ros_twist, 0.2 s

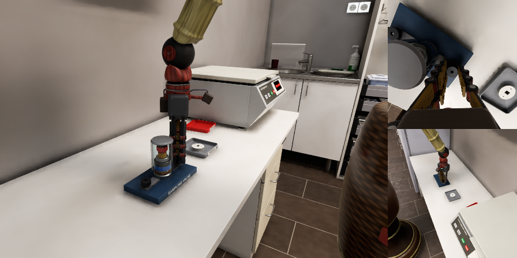R 402 -463 805, 2 1 -100, -31 -95 -1, 23. Base. Camera 620 134 1112, -39 -86 -34, -91 40 2

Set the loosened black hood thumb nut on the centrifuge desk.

twist: {linear: {x: -0.002, y: 0.002, z: 0.012}, angular: {x: -0.02, y: -0.03, z: 2.07}}
gripper: {position: 0.018}
cmd_vel: {linear: {x: 0.000, y: 0.000}, angular: {z: 0.00}}
